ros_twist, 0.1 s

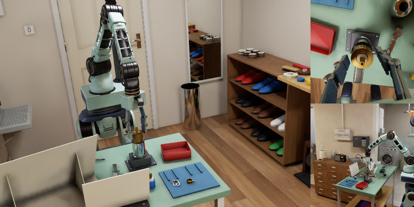R 539 45 166, 1 0 -100, 36 -93 0, 66. Base. Camera 1865 -289 838, -88 29 -37, 34 94 -8

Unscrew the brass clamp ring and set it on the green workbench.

twist: {linear: {x: 0.002, y: 0.002, z: 0.005}, angular: {x: 0.01, y: 0.00, z: -0.65}}
gripper: {position: 0.035}
cmd_vel: {linear: {x: 0.000, y: 0.000}, angular: {z: 0.00}}
